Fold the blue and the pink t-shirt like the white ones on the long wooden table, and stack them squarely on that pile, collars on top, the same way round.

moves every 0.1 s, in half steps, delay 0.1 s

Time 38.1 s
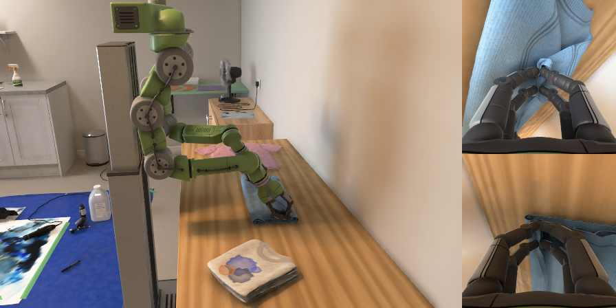C520 R547670549557582503418557496014t519484646i518514645m482515645r482486645e436612532 L529668618553585503571454553014t518516646i518486646m482486645r482513646e423609639

R498496500m500516502 L496496500i500484502m500484502r500518501
R498496500m500506501r500494501 L496496500t500504500i500494500m500494500r500507500
R496496500 L496496500i500499500m500499500r500501500
R496496500 L496496500i500502500m500502500r500498500
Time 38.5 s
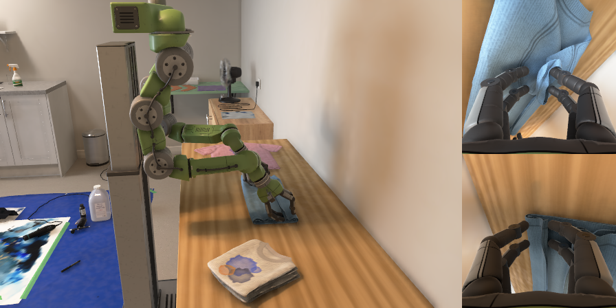C520 R547669549557582503418557496030t519477647i518523647m482524647r482475647e436611532 L529667618553585503571454553032t518524646i518476646m482476646r482525646e422609640

R496496500r500501500 L496496500t500494499i500509498m500510498r500490498
L496496500t500490497i500516495m500516495r500484495
R496498500m500499500 L496496500
Lt500505501i500493502m500493502r500507502
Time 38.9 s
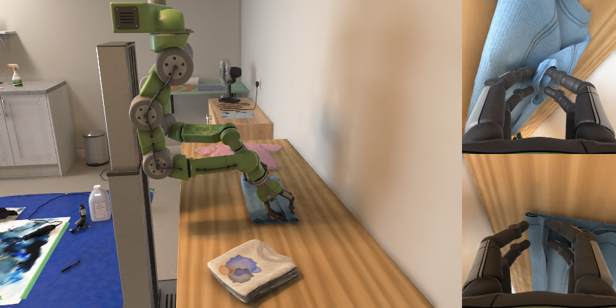C520 R547669549557582503418557496031t519476647i518523647m482524647r482476647e436611532 L528666618553585503571454553010t518516644i518489643m482489643r482512643e422609640

hold
hold
Lt500502501
hold
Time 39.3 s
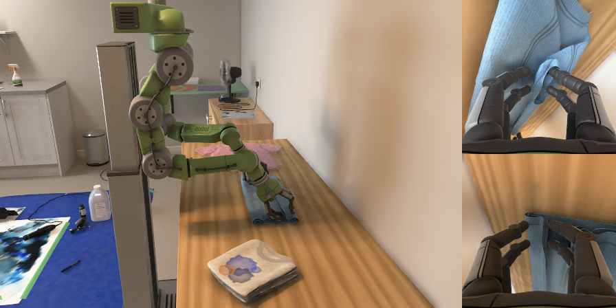C520 R546669549557582503418557496031t519476647i518523647m482523647r482476647e435611532 L528666618553585503571454553030t518523647i518477647m482477647r482523647e422609640

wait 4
R498496500 L496498502
R498492500 L492496503
R496488500 L488494503
R494486500 L486492503
R492482499 L486490501
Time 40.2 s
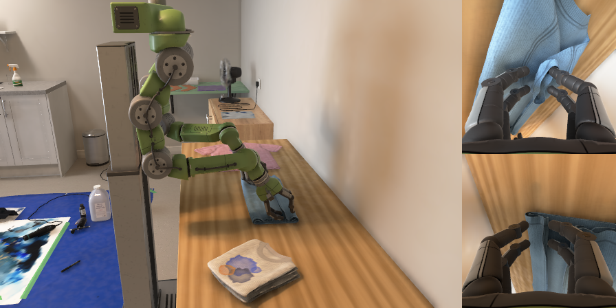C520 R546667549557582503418557496031t519476647i518523647m482523647r482476647e435611532 L526666618553585503571454553030t518523647i518477647m482477647r482523647e420608641

R490478501 L486486501500500502500
R488476501504506506500 L486482499502504506500
R488472499505510512500 L486476497505510510500
R486468499507514516500 L486468495507514514500
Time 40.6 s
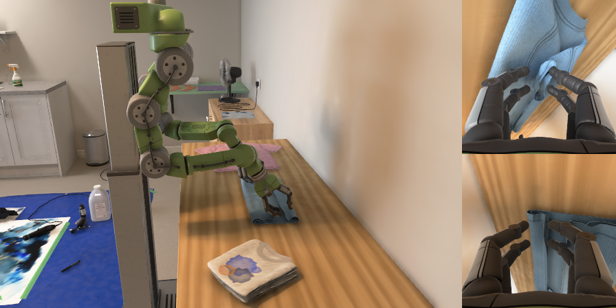C520 R543662549554584503416554500031t519476647i518523647m482523647r482476647e434610532 L523662618550587502574456550030t518523647i518477647m482477647r482523647e419607641

R482466499507516518500 L488464495507516518500
R480464499507516518500 L490458493507516518500
R478464499507514518500 L491456491507514516500
R478466499507512516500 L489458491507512514500
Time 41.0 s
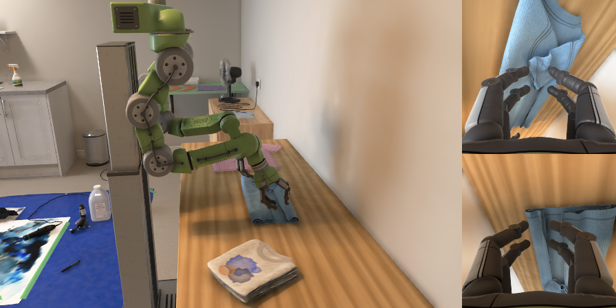C520 R540656549544590502411544511031t519476647i518523647m482523647r482476647e437609532 L521655617541591502583462541030t518523647i518477647m482477647r482523647e423605640

R480470499505510512500 L490464493505512512500
R488482499503506508500 L494478496
hold
hold
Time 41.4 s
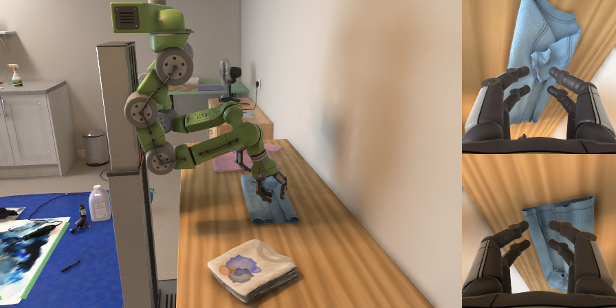C520 R536651549537593503409536517031t519476647i518523647m482523647r482476647e439608533 L519649616534594502588467534030t518523647i518477647m482477647r482524647e426604639

hold
hold
hold
B500500496
B499501484
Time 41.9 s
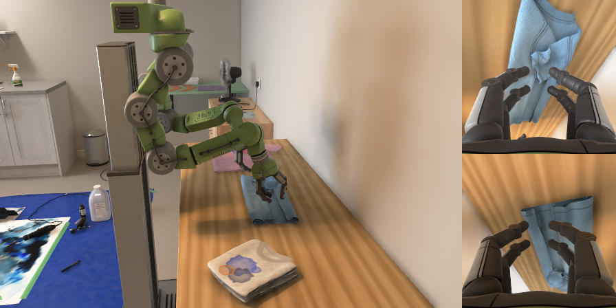C520 R536651548537593502409536518031t519476647i518523647m482523647r482476647e439608533 L520649615534594502588467534030t518523647i518477647m482477647r482524647e426604639

B497503467
L498498500 B496505451
B495506439
B494507431
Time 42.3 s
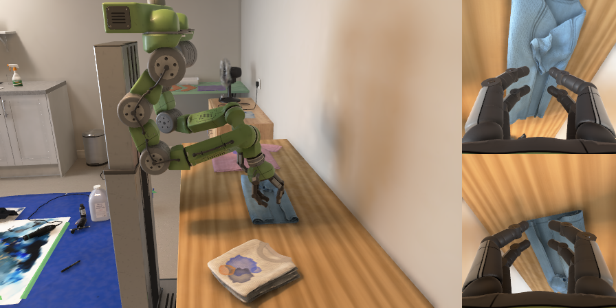C520 R530651536537593498411536529031t519476647i518523647m482523647r482476647e431608533 L521649605534594497592467523030t518523647i518477647m482477647r482524647e432604640

B494507429
B494507432
B495506440
B496504453
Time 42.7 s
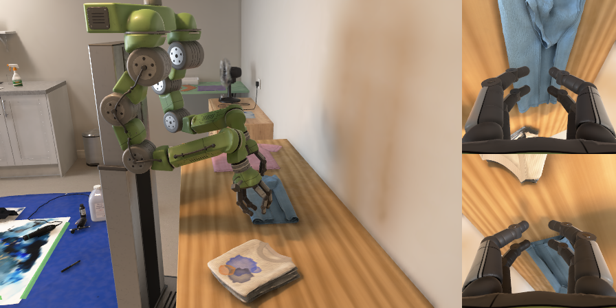C520 R516651520536593491419536545031t519476647i518523647m482523647r482476647e419608536 L521649590533594491594467505030t518523647i518477647m482477647r482523647e440604641

B498503469
B499501486
hold
hold
